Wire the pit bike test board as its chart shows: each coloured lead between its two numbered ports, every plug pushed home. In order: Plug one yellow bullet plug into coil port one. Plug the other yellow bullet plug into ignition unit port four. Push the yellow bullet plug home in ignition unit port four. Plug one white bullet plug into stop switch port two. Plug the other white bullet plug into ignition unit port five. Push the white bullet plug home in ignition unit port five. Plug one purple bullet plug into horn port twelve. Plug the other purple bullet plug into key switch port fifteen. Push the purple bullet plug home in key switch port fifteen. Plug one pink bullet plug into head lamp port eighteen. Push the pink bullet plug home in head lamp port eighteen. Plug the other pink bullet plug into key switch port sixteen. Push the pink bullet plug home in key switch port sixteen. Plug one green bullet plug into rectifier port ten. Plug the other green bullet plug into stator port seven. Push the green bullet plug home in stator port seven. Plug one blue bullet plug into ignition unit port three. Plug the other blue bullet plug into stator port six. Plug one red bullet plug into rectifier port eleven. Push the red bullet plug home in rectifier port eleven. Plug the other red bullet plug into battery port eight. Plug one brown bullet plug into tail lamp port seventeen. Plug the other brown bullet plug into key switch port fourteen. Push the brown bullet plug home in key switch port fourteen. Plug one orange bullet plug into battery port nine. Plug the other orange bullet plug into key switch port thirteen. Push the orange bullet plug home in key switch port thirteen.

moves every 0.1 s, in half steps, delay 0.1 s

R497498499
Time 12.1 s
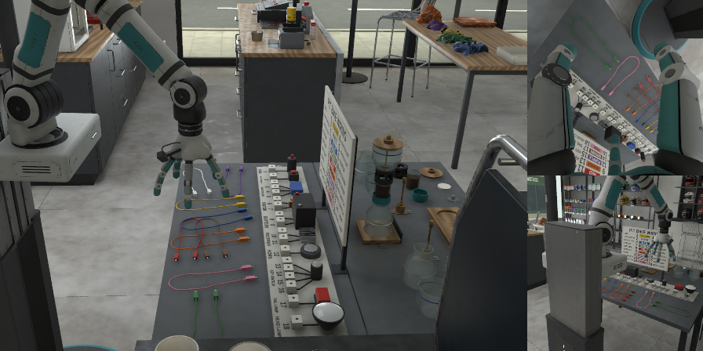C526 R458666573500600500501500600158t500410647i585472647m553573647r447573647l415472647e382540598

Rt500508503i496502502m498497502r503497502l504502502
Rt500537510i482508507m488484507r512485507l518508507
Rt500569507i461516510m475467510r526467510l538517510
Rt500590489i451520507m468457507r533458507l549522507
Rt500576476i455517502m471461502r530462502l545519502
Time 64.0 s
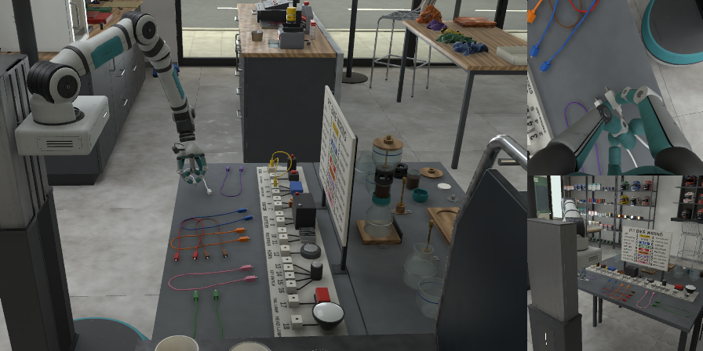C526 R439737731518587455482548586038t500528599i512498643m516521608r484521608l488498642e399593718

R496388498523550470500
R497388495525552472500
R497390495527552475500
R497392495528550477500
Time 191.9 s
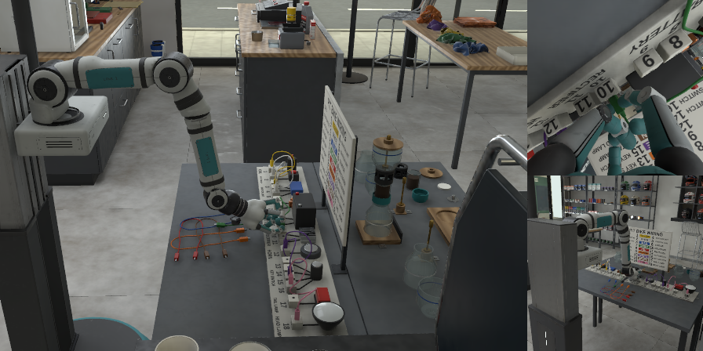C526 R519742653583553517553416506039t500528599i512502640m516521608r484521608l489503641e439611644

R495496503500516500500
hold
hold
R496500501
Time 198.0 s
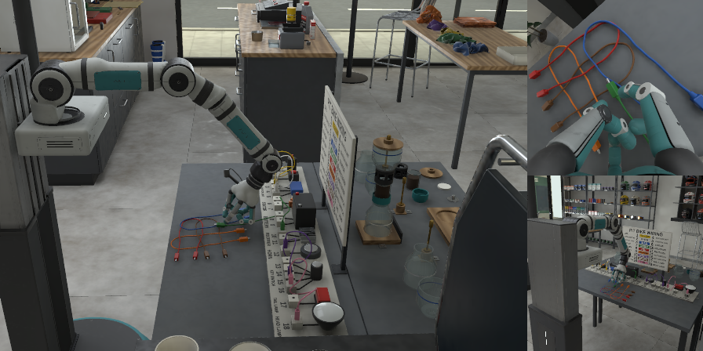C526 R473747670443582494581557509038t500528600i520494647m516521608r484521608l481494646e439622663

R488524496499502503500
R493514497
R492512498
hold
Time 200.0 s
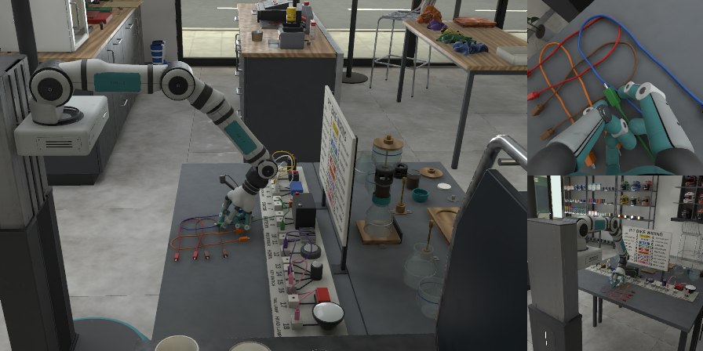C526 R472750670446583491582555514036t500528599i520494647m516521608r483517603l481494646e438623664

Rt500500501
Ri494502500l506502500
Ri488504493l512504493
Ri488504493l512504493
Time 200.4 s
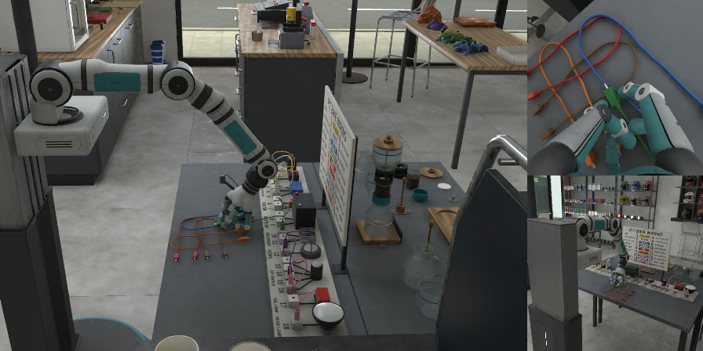C526 R472750670446584491582555514036t500528600i517495647m516521608r483517603l483494646e438623664

Ri488504493l512504493
Rt500500499i488502492l512503492
Rl512502492
hold
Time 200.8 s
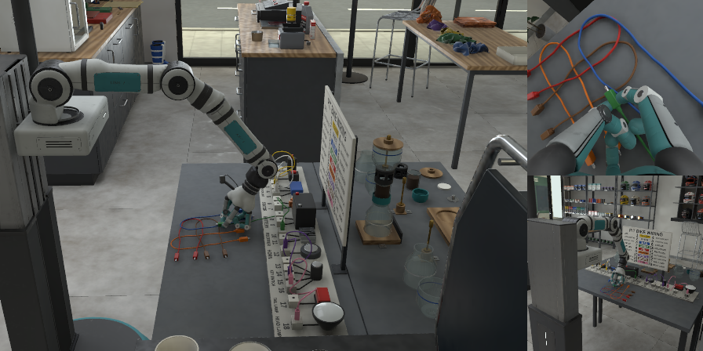C526 R472750670446584491582555514036t500528600i513498643m516521608r483517603l489498642e438623664

hold
Rt500500501
hold
hold
R486502500502500511500
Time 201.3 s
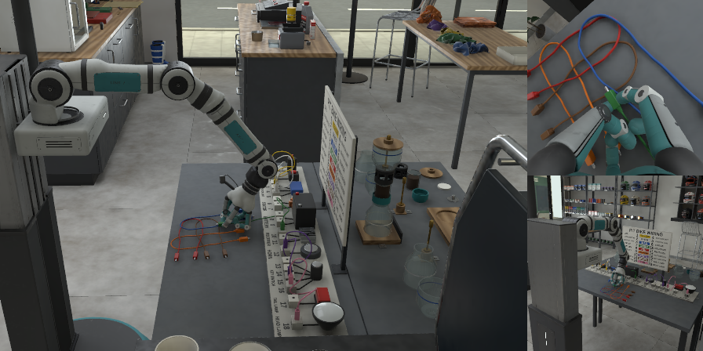C526 R472750670446584491582555514036t500528600i513498643m516521608r483517603l489498642e438623664

R486486500504502509500
R491464497506506501500t500500499
R498444497509510489500
R504432502513514480500
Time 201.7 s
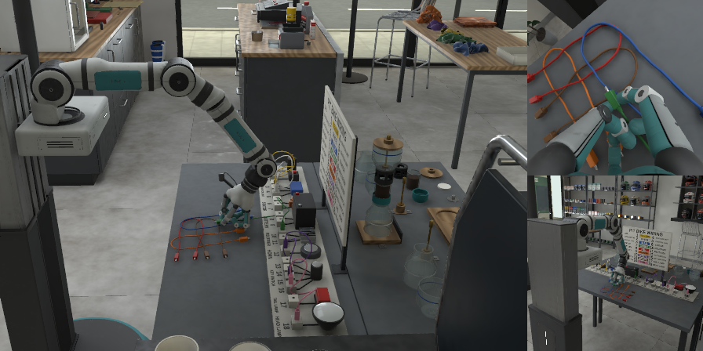C526 R471745671446584495583554513038t500528600i513498643m516521608r484521608l489498642e438612662

R508434509513514472500
R514434514511516466500t500500501
R518434519510518460500
R521434524509518456500
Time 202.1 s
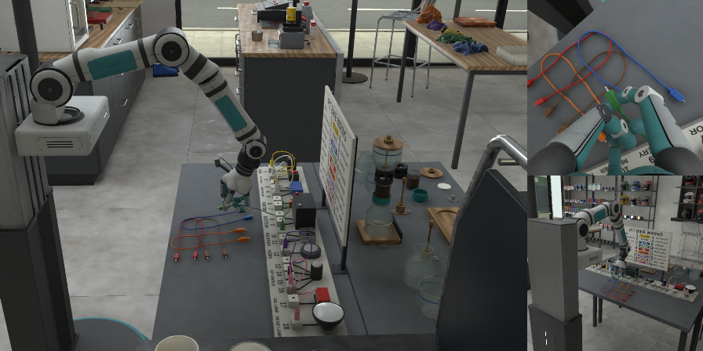C526 R473733673464593507593536508038t500528600i513498643m516521608r484521608l489498642e434594660

R523436528508516451500
R527444533505514449500
R527452537503514450500
R531468544500512452500
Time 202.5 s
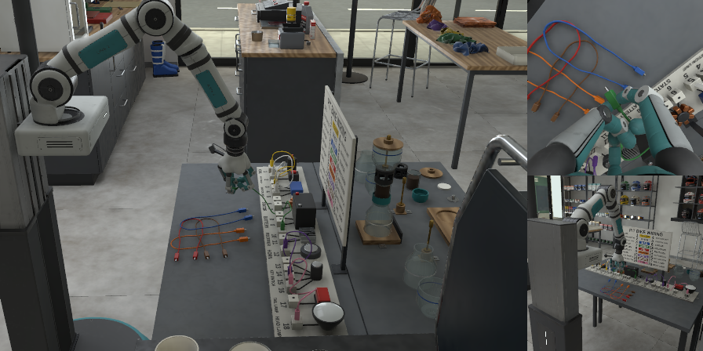C526 R480720680500599515600500497038t500528600i513498643m516521608r484521608l489498642e424573661

R536484548497510452500
R539506548494508454500
R539524544490508456500
R546534541487510456500
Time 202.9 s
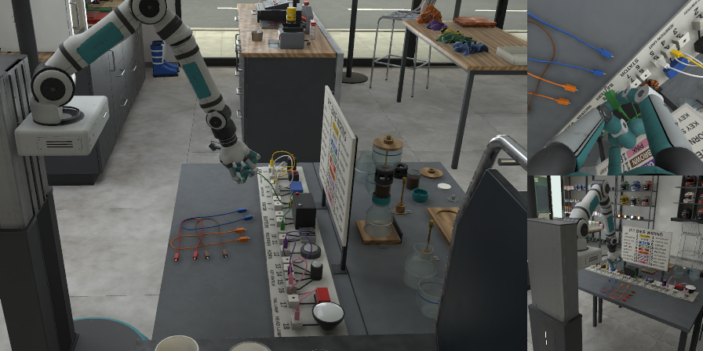C526 R489717690536593511593465489039t500528600i513498643m516521608r484521608l489498642e419569669

R552536535486510454500
R560538525485512452500
R566538516485516452500
R560534508487516458500
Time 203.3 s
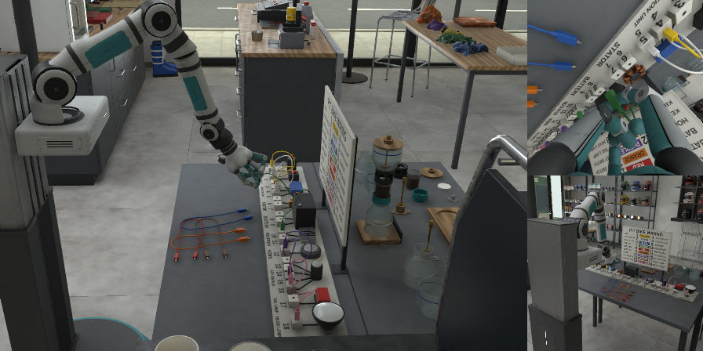C526 R503725698568573496572432487038t500528600i513498643m516521608r484521608l489498642e425588684

R549528506491512468500
R534518501496506479500
R522512500501502490500
R512506499
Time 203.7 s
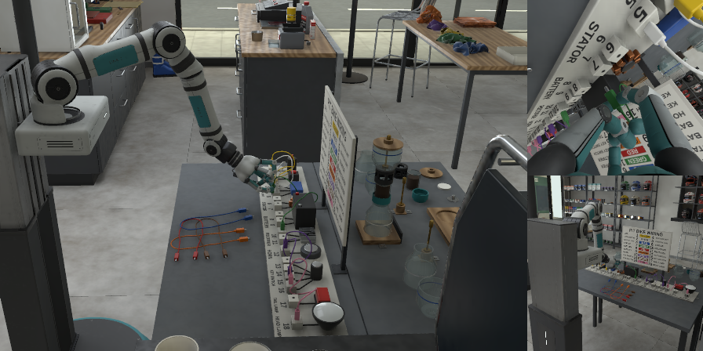C526 R514730699581557487556418487039t500528600i513498643m516521608r484521608l489498642e427600688

hold
hold
hold
hold
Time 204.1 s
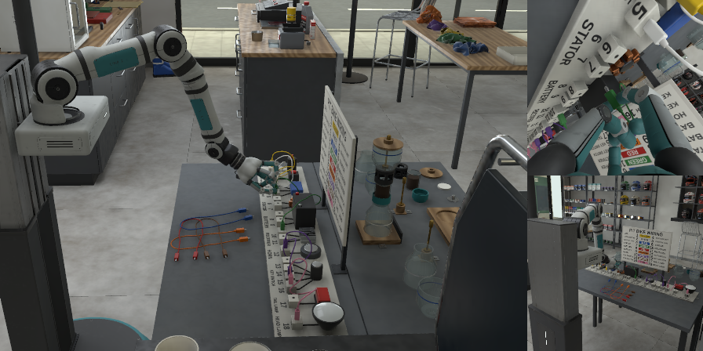C526 R515730699581557487555418486038t500528601i513498643m516521608r484521608l489498642e428601688

R505504497500500493500
R511512498501500487500
R506522498
R502526499
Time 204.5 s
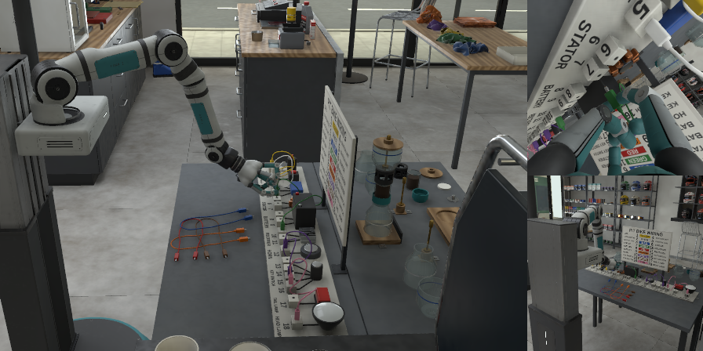C526 R516732699584553487551415486039t500528600i513498643m516521608r484521608l489498642e428604689

R499524498
R499518498
R496516498
R499512498
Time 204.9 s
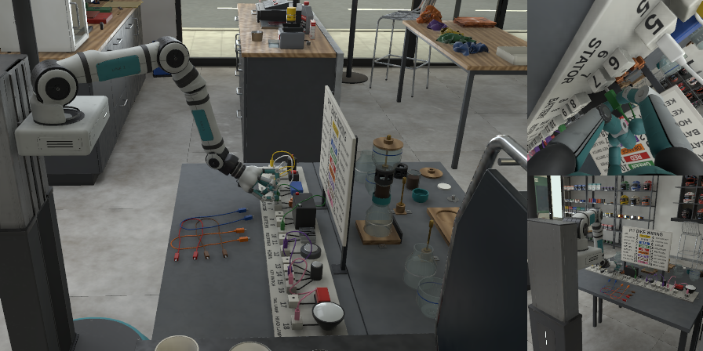C526 R517738699584552488551415486038t500528601i513499643m516521608r484521608l489500641e429611689

R496514498
R496514498
hold
hold
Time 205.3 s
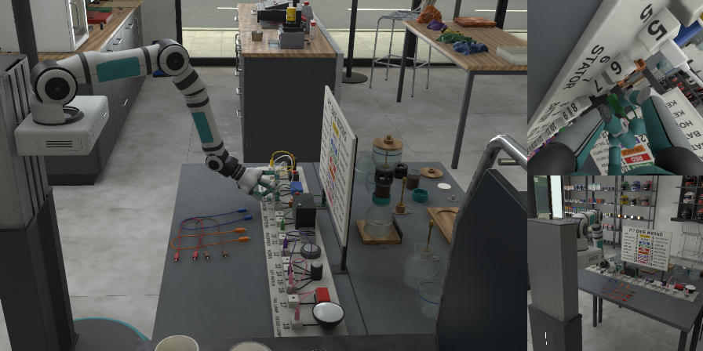C526 R517739699585552488550415486039t500528600i513503642m516521608r484521608l490504639e429612689

R497508495
hold
R497506495
R498498497
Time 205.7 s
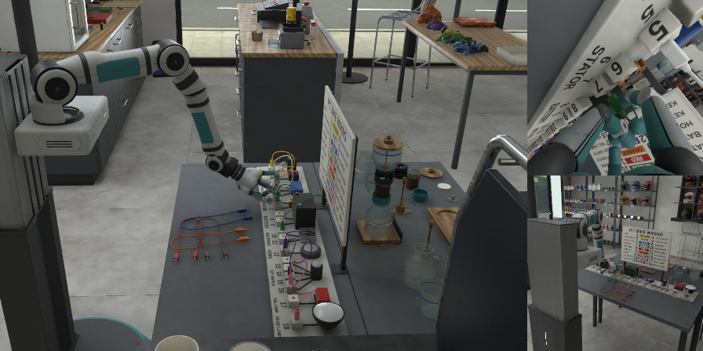C526 R517739699585552488550415486039t500528600i513503642m516521608r484521608l490504639e429612689

R496490498
R496482498
R495474496
R495470496501500502500
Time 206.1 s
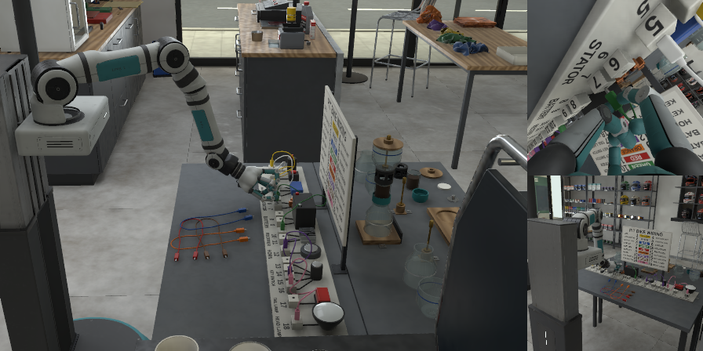C526 R516736699584552488551415486039t500528600i513498643m516521608r484521608l490500641e429609689

R492472498501500504500
R490474499500500507500
R490476499498500508500
R494484499
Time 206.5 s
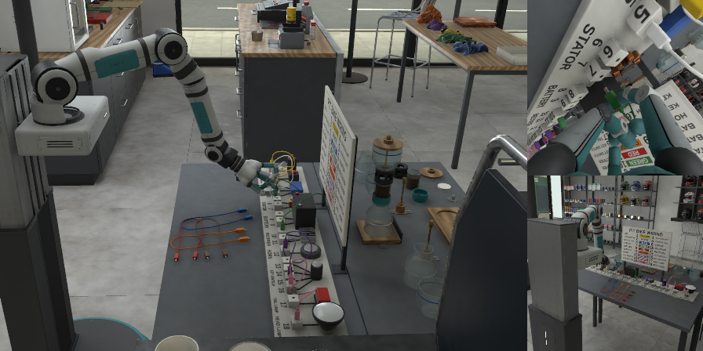C526 R515731699582556488554417486039t500528600i513498643m516521608r484521608l490500641e428603688

hold
hold
R508506494505500489500
R514514493510500479500
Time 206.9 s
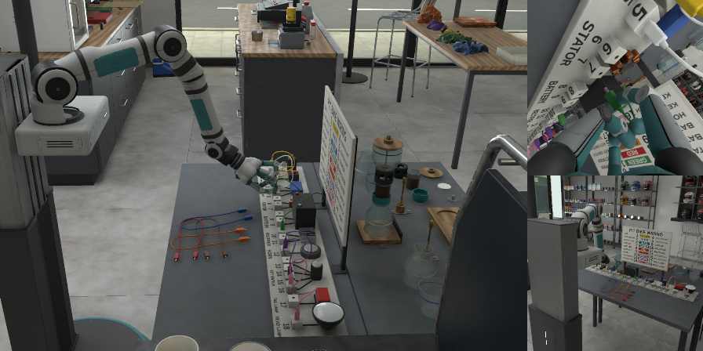C526 R515730699582556488554417486038t500528600i513498643m516521608r484521608l490500641e428601688

R508524494506500484500
R502526499503500493500
R497524499
R499520498
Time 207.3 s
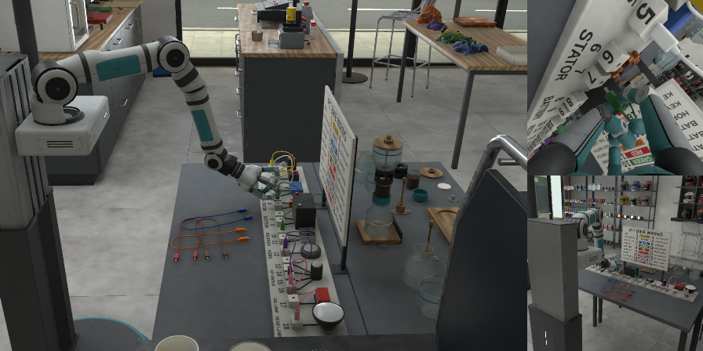C526 R517736699587549490547413482039t500528600i513498643m516521608r484521608l490500641e429609688

R499516498
R498512497
R496512498
R496512498
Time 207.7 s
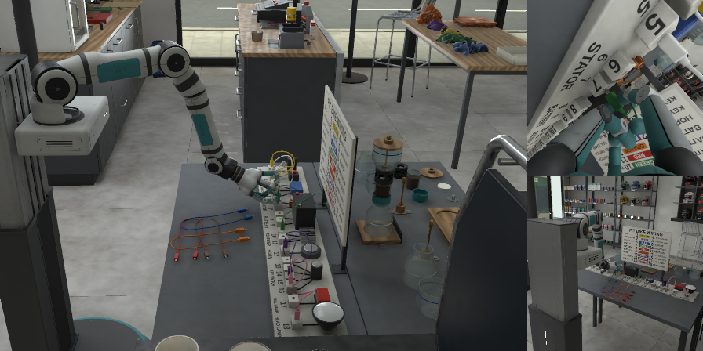C526 R517739699587549490546413482038t500528601i513500643m516521608r484521608l490501640e430613688

hold
R498506497
hold
hold
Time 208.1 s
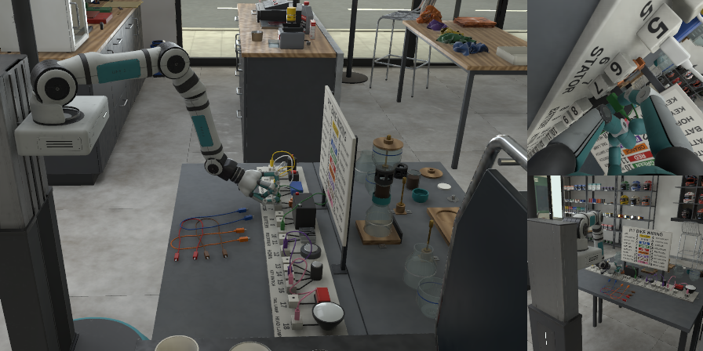C526 R517740699587548490546413482039t500528600i514501642m516521608r484521608l490503640e430614689

R497508495500486500500
R496512493500472500500
R496512491499468503500
R497512492499466503500
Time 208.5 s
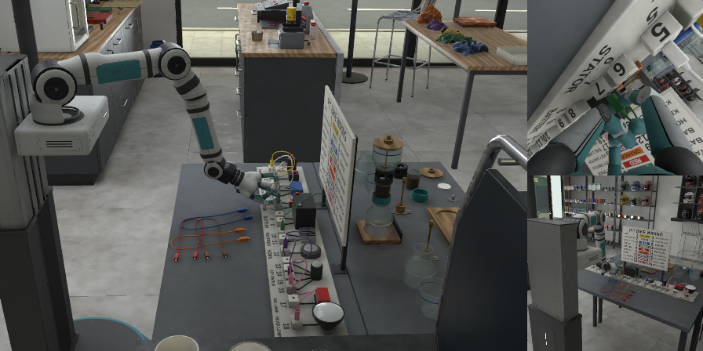C526 R517741699587549503549413490038t500528601i514501642m516521608r484521608l490503640e432614683

R497506492500464500500
R496504491501462502500
R497506492501464502500
R497506492500470500500
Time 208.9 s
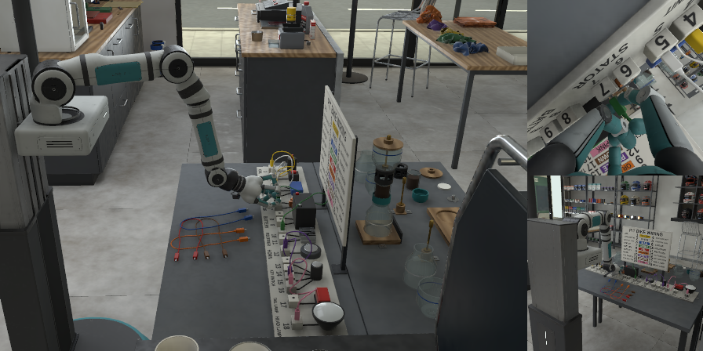C526 R517741698584549524550413501039t500528600i514501642m516521608r484521608l490503640e435614676

R494506494498488501500
R493506497499508503500
R495506503501524502500
R495506503500536500500
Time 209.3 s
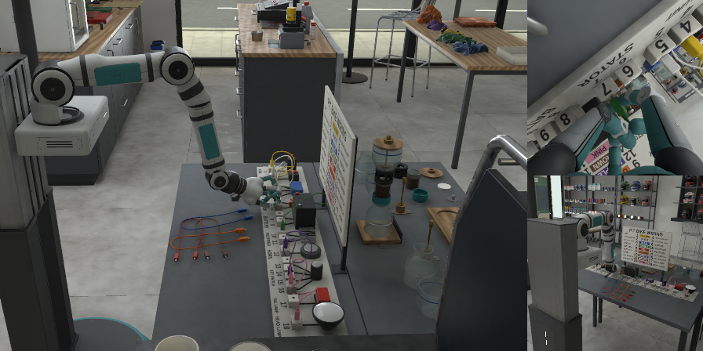C526 R517742698584548524550413501038t500528600i514502642m516521608r484521608l490503640e436614674

R495506503498540501500
R497508502499540503500
R497508502501540502500
R497510502498536501500
